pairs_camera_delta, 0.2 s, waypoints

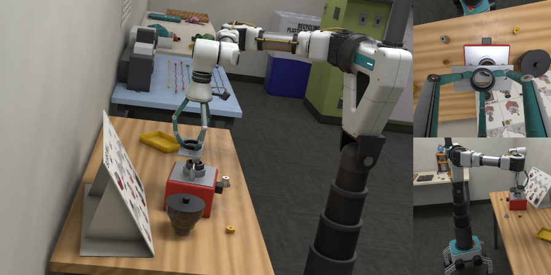R -45 18 1644, -14 93 33, -58 20 -79, 54, tips 0 -32 198, 30 17 199, -29 18 199. Base. Camera 772, 14 -93 -33

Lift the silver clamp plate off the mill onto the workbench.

position x=-101 y=+9 z=+122 rotation rx=+0.0 ry=+0.0 rz=-0.1 grip=-14 thumb thumb_x=+0 thumb_y=+30 thumb_z=-9 index index_x=-43 index_y=-23 index_z=-17 middle middle_x=+42 middle_y=-24 middle_z=-17 | base forward=+0 left=+0 turn_left=+0.0
